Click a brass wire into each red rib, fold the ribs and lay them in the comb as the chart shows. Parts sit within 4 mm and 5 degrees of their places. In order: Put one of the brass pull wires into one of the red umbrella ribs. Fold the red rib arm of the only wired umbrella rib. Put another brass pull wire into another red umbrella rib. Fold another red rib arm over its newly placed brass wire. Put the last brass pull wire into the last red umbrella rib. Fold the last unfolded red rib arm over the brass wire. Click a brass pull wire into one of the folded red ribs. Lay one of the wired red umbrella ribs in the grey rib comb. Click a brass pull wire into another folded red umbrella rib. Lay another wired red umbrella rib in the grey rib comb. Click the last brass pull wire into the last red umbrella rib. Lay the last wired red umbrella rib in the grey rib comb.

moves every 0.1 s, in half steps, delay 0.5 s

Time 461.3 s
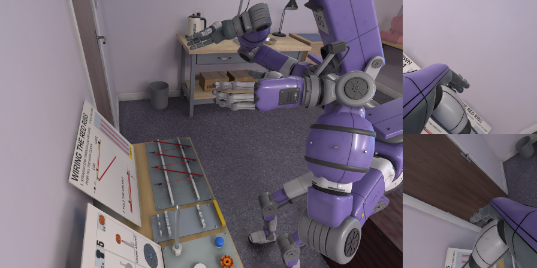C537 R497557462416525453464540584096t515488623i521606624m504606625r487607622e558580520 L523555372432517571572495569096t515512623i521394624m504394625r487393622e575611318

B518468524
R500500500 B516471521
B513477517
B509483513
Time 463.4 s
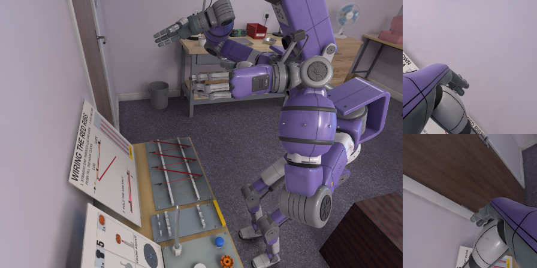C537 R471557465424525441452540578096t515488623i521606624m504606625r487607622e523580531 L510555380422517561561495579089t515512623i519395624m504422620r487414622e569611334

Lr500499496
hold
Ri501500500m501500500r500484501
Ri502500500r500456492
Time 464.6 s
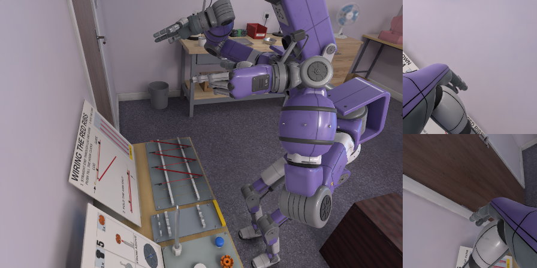C537 R471557465424525441452540578096t515488623i523606624m506606625r490540574e523580531 L510555380422517561561495579071t515512623i515396624m506456574r490460567e569611334

R502508488497494495500
R503514482493488493500
R504520474489484490500e503506507
R507524467486482486500e503504507
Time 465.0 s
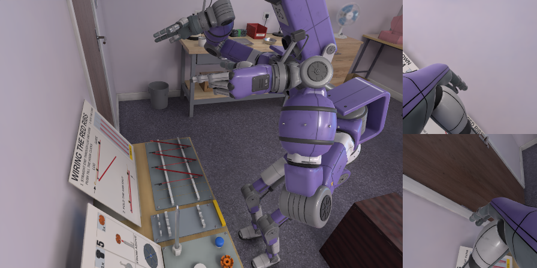C537 R471557465423525441452540578096t515488623i523606624m506606625r490540566e523580531 L510555380422517561561495579071t515512623i515396624m506456574r490460567e569611334

R512526461483480481500e503504507
R519530456479476479500e505506507
R526532451474472474500e508510513
R533532444468470469500e506514511
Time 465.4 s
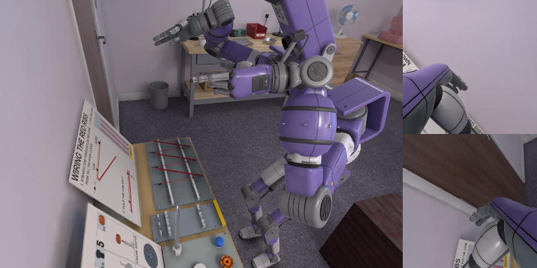C537 R472560461429526434449546573096t515488623i523606624m506606625r490540566e524581532 L510555380422517561561495579071t515512623i515396624m506456574r490460567e569611334

R539528443465472466500e505516509
R547520443461472462500e506512511
R555512446456470455500e508512511
R561500449451472450500e510514514
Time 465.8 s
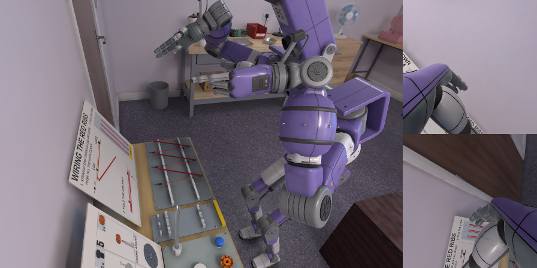C537 R476566451446524420447564555096t515488623i523606624m506606625r490540566e525583533 L510555380422517561561495579071t515512623i515396624m506456574r490460567e569611334

R562488451444474443500e510518514
R561474459443476437500e510518514
R556460468440480432500e512520516
R548442479437484425500e512516514
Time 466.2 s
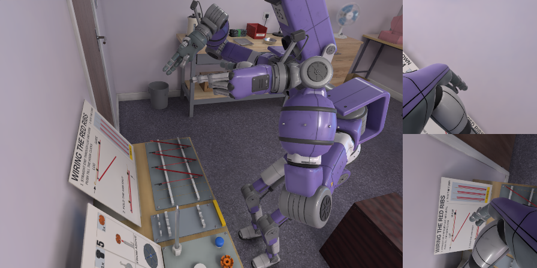C537 R486570438468511406460588524096t515488623i523606624m506606625r490540566e526585535 L510555380422517561561495579071t515512623i515396624m506456574r490460567e569611334

R534430489435486423500e512516514
R518418501434488427500e512516514
R502408510434490433500e509512509
R487402518435494439500e504508503
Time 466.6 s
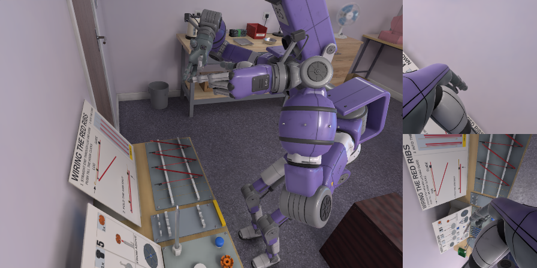C537 R499564429482481403501598481096t515488623i523606624m506606625r490540566e528589538 L510555380422517561561495579071t515512623i515396624m506456574r490460567e569611334

R470404526436500445500e503506505
R450416533441508450500e502504502
R431434540447514449500e498506498
R414452543452520444500e497504495
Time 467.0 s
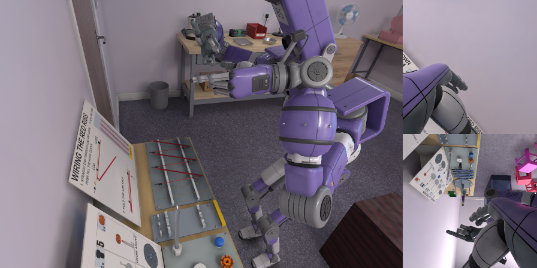C537 R504546429471450418550565443096t515488623i523606624m506606625r490540566e530591540 L510555380422517561561495579071t515512623i515396624m506456574r490460567e569611334

R404480544463524440500
R400508541473528437500
R401536537480528434500e497506495
R410562531490526432500e497508495
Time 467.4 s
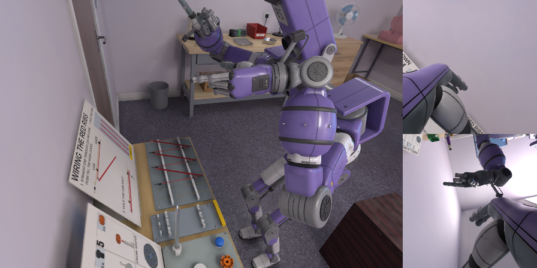C537 R493528437446437445562514423096t515488623i523606624m506606625r490540566e530591541 L510555380422517561561495579071t515512623i515396624m506456574r490460567e569611334

R421586524501522429500e497506495
R440598519509518431500e498502498
R460610512516514434500e497502495
R481614507520508434500e497500495
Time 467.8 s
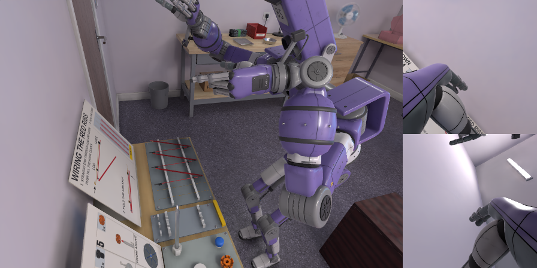C537 R472529446414459470544472415096t515488623i523606624m506606625r490540566e530591540 L510555380422517561561495579071t515512623i515396624m506456574r490460567e569611334

R499616504524500437500e498496498
R518610503527494441500e500498500
R534600501527490445500e497498495
R546596501526488447500
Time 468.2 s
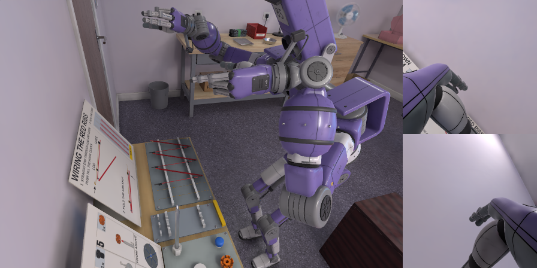C537 R458551451402506482514461409096t515488623i523606624m506606625r490540566e530593540 L510555380422517561561495579071t515512623i515396624m506456574r490460567e569611334

R550582502525484453500
R556570505525480457500
R558558505522478461500
R560550507520478465500
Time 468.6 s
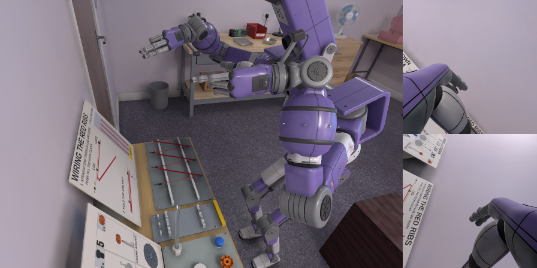C537 R462576452414549485503475403096t515488623i523606624m506606625r490540566e530593540 L510555380422517561561495579071t515512623i515396624m506456574r490460567e569611334

R556540507517480470500
R547528507514482476500
R543522507514482478500
R535516508511484483500
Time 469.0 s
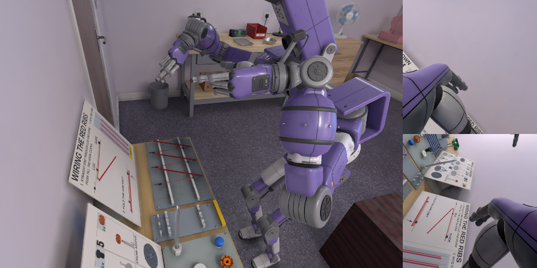C537 R474592453436575486510491401096t515488623i523606624m506606625r490540566e530592540 L510555380422517561561495579071t515512623i515396624m506456574r490460567e569611334

R525512506506490487500
R517508505504494490500
R510504502503496494500
hold
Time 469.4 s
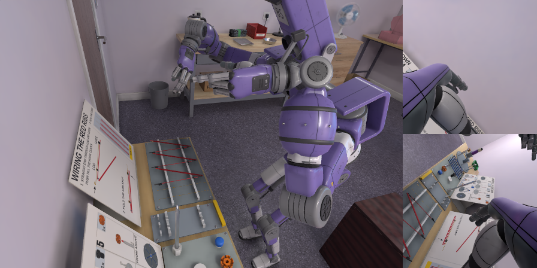C537 R485600454453587487523498403096t515488623i523606624m506606625r490540566e530593540 L510555380422517561561495579071t515512623i515396624m506456574r490460567e569611334

R500500500
hold
hold
R497506493t500504501i500493501m500496500 L497510508486506498500t500496501i500504501
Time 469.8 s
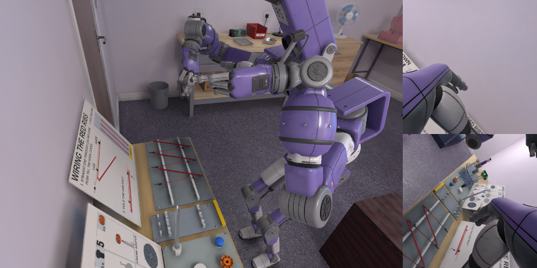C537 R490602455459591487529500404096t515488623i523606624m506606625r490540566e529593539 L510555380422517561561495579071t515512623i515396624m506456574r490460567e569611334

R494510485t500509501i500487501m500491500 L494522515470510497500t500491501i500509501
R492514476t500511501i500486501m500488500 L491528519464512496500t500488501i500512500
R490516474t500513500i501488500m500488500 L491526517464512496500t500487500
R490518474t500512500i501489500m500488500 L491526519464514496500t500488500i500503498
R490518472t500512500i500489500m500488500 L491528519462514496500t500488500i500505499
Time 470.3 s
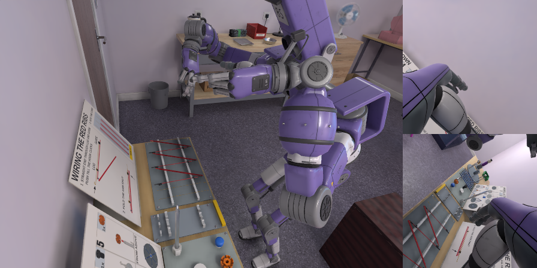C537 R490602455460591488529500404096t515489623i523603625m506605625r490540566e529593539 L510555381423519561562498578069t515511623i515398625m506456574r490460567e570611334

R490518472t500513500i500489500m500488500 L493528517464514498500t500487500i500511500
R490518472t500512500i500488500m500488500 L494528515464514498500t500488500i500513500
R490518472t500510500i500488500m500488500 L494532515464516496500t500490500i500512500
R490518472t500509500i500488500m500488500 L494532513466516497500t500491500i500512500
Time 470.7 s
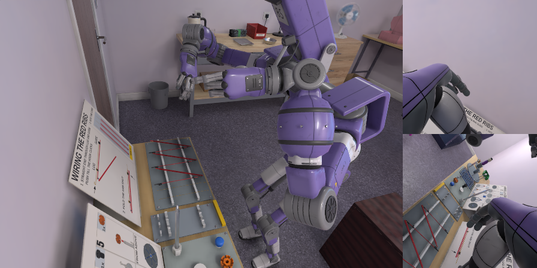C537 R488605450460591488529500404069t515504624i524586626m506590625r490540566e526594536 L508562384429537560569516571047t515496624i515411625m506456574r490460567e572611332

R490518472t500509500i500494500m500488500 L494532513466516499500t500492500i500512500
R490518472t500510500i500495500m500495500 L496532514464516498500t500491500i500511500
R490518474t500503500m500496500 L496532512466516499500t500491500i500505500
R490520474t500504500 L496534512466516499500t500496500i500504500
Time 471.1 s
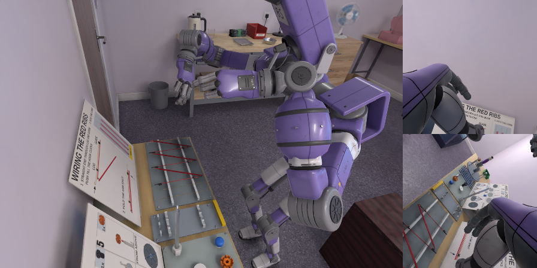C537 R486609444460591488529500404039t515519624i524571626m506574625r490540566e523596531 L507569388436554555576532556026t515481624i515424625m506456574r490460567e574610331

R490520474t500503499i499497499m500496499 L496534510466516499500i500501500
R492520474t500502500i500500499m500499500 L496534510466518499500t500496498i501507498m500500499r500500499
R492520474i500501500 L497534508468518499500t500498500i500501500m500501500
R492520474500500500500 L499536508468518499500t500496499i500504499m500500499
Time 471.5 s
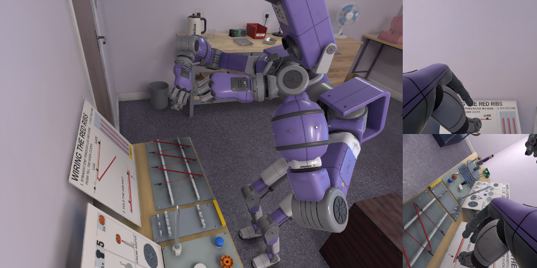C537 R483613438460591488529500404020t515529625i524563626m506565626r490540566e521598527 L506576390443567547582544538009t515471624i516437625m506456574r490460567e576610330

R492522474 L499536506465520501500t501492498i501507498m500500497r500500497
R492522476500500498500 L499536504467520501500t500501501i500498501m500500501r500500501
R492524476 L497536504468520499500i499495501r500500501
R492524476 L499538504468520499500m500500502
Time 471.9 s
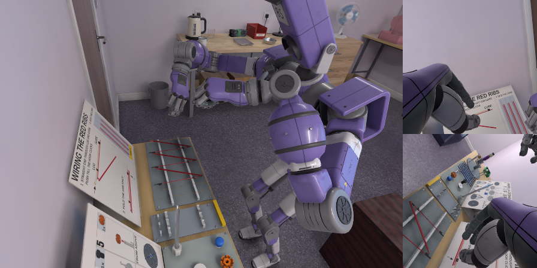C537 R481617433460591488529500404017t515531624i524562625m506562625r490540566e519600523 L506584392448578535585550516003t515467624i516441625m506457574r490460566e578610329

R493524477500500498500e494504485 L499538504467520501500
R493524477 L500538502467520501500t500501500
R493524479500500498500 L500536500469522501500
R493526479 L500536500469522501500
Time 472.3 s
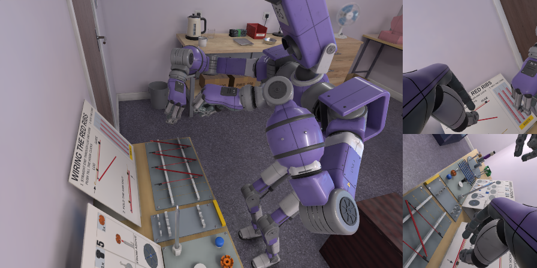C537 R480622428461591488529500404017t515530624i524563626m506562625r490540566e517602518 L506592392452585523586551491002t515465624i516441625m506457574r490460566e580610327

R493526479500500498500 L502538500469522503500
R495528479 L502538500469522503500
R495526481500500498500 L502538498471524502500
R495526481500500498500 L502538498471524502500
